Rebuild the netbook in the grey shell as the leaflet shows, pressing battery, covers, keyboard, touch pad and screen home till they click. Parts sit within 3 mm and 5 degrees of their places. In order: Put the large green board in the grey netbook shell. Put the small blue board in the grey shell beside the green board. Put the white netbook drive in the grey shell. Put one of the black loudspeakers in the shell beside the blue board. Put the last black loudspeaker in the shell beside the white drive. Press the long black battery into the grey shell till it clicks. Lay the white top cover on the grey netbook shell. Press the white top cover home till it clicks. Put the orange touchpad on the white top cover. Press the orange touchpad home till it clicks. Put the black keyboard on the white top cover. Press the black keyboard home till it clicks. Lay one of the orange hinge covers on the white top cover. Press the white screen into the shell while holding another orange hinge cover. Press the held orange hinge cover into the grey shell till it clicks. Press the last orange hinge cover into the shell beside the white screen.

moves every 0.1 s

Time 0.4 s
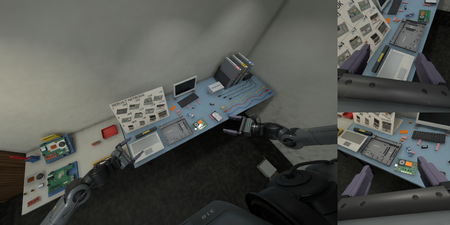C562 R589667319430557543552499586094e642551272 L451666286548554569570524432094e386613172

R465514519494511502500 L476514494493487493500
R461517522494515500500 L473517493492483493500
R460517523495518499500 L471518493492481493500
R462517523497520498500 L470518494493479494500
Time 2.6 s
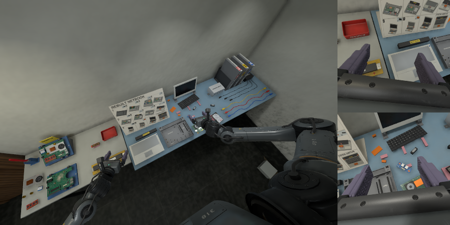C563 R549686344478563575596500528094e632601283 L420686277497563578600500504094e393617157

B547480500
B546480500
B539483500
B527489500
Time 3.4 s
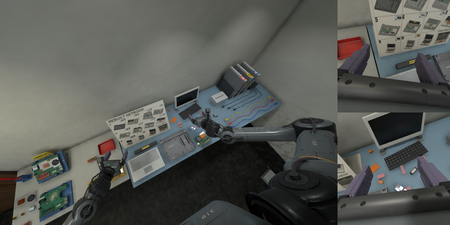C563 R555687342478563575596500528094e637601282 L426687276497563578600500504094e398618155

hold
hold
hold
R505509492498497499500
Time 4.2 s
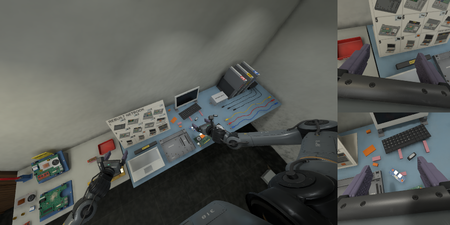C563 R562700330471570565591500541094e640599279 L425687276497563578600500504094e398618155

R523538464493489496500
R522538466493489497500
R521538468494490497500
R516533475495492497500
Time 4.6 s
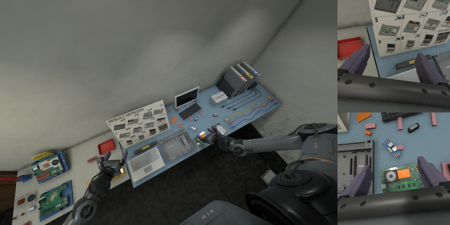C563 R572717315465577553583500555094e641600276 L426687276497563578600500504094e398618155

R509527484497495498500
R505521493
R501516498
R500510500
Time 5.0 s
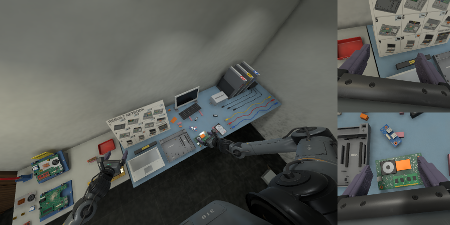C563 R574726312464579551582500558094e639606275 L425687276497563578600500504094e398618155

R500506500
R500504501
hold
hold
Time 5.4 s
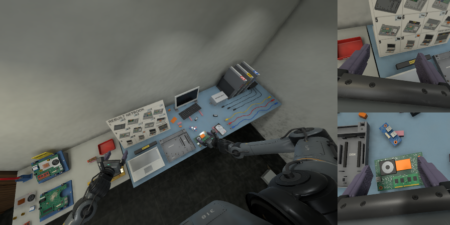C563 R574727312465579551582500557094e638608275 L426687276497563578600500504094e398618155

R500500500
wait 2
R497509505499499500500
R493518509
R493519509
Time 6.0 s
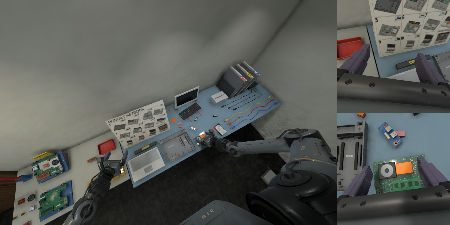C563 R572732315464579550581501558094e636611275 L425687277497563578600500504094e398618155

R496516505
R499513502
R499510501
R500506500
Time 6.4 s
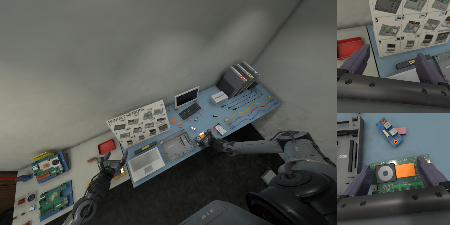C563 R571738316464579550581500558094e632616274 L425687276497563578600500504094e398618155

hold
hold
R499499500500500500460
R499500500500500500460
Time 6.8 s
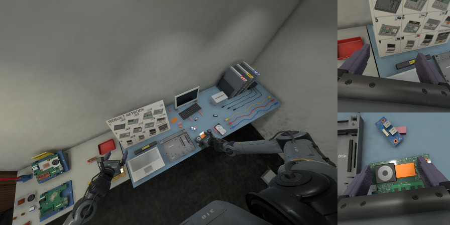C563 R571738316464579550581500558094e632616274 L426687276497563578600500504094e398618155

R500500500500500500460
hold
R500500500500500500460
R500500500500500500490
R500500500500500500490
R500500500500500500490
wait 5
R500497500
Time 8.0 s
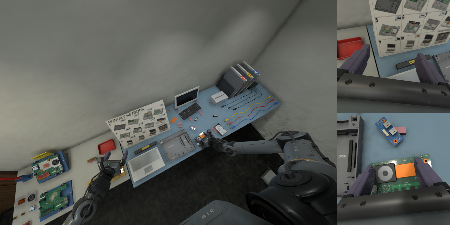C563 R571738316464579550581500558083e632616274 L426687276497563578600500504094e398618155

R500494500
R500490501
R499485500
R488478498500501500500
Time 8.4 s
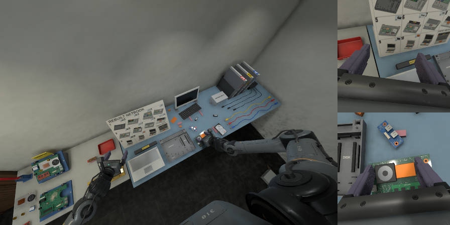C563 R571733316464579550581500558083e634613275 L425687276497563578600500504094e398618155

R473475494500502500500
R456481491500503500500
R444489488500503500500e482521504
R438494486500504500500
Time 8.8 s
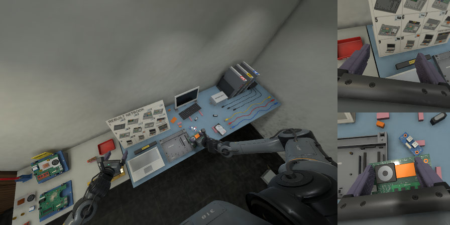C563 R553725312466579551584500555083e631616276 L426687276497563578600500504094e398618155

R438495487500504500500
R439496486500504500500
R439496486500504500500
R439498486500504500500
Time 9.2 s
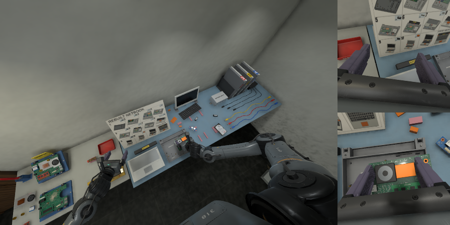C563 R526723306470579553587500549083e616631275 L426686276497563578600500504094e398618155

R442501487500504500500
R455508490
R470515493500502500500
R487516496
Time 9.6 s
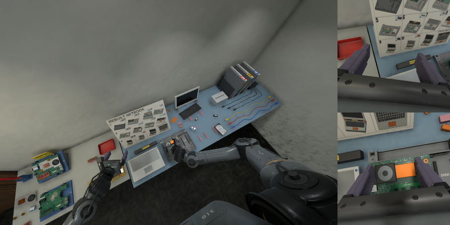C563 R505727301473579554589500545083e598641272 L425686276497563578600500504094e398618155

R496514498
R501511500
R501506500
R500503500
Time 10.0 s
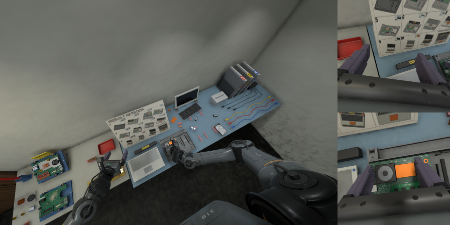C563 R504732301473579554589500545083e595643271 L426686276497563578600500504094e398618155

hold
hold
R500500500
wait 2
R500501501
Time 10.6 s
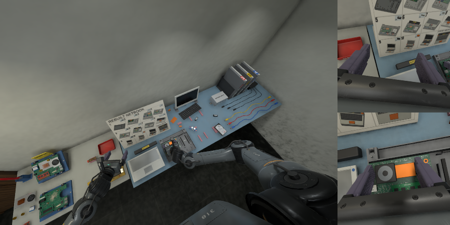C563 R504732301473579554589500545083e595643271 L426686276497563578600500504094e398618155

R501503502501500501500
R501506502
R500508500
R500507500
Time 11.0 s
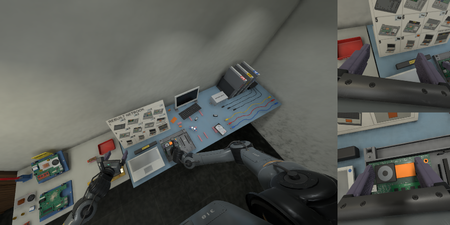C563 R504735301472579555589500545083e594644270 L425686276497563578600500504094e398618155

R500505500
R500505500
R500504500
hold
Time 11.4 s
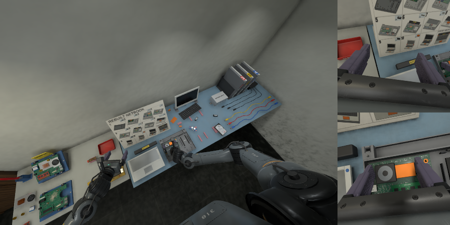C563 R504737301472579555589500545083e593644270 L425686276497563578600500504094e398618155

R500500500
R500500500
hold
R500500500500500500510
R500500500500500500505
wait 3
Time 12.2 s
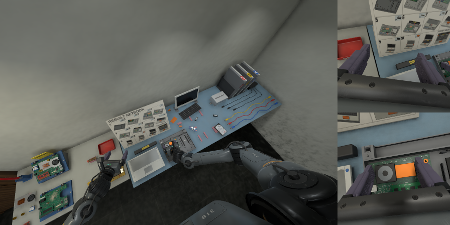C563 R504737301472579555589500545089e593644270 L426686276497563578600500504094e398618155

hold
hold
hold
R500497500
R500494500
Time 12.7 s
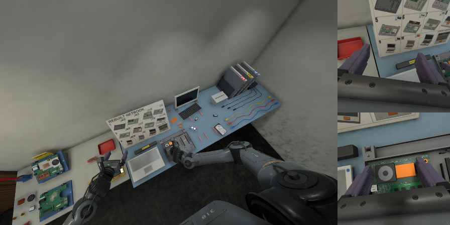C563 R504736301472579555589500545088e593644270 L425686276497563578600500504094e398618155

R500490500
R501485501499501500462
R510480506497504499500
R522478513495509497500
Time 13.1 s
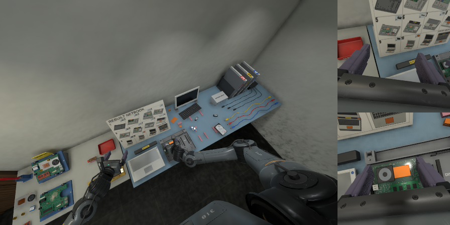C563 R508729303476581554591501541088e598642272 L425686276497563578600500504094e398617155

R535482520491516496500
R544488524487521496500
R547492526486522497500e523498481
R547494526486522498500e514500483
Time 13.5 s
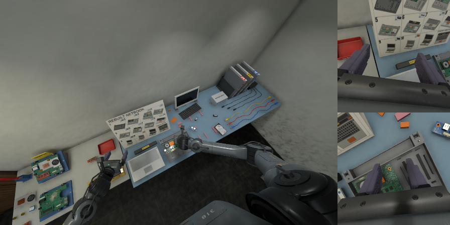C563 R526724314495591542599501510050e609640267 L426686276497563578600500504094e398617155

R546493527487522499500e505504484
R545494526487521500500e495507488
R545495525486521502500e485511490
R546496526485522503500e476513492
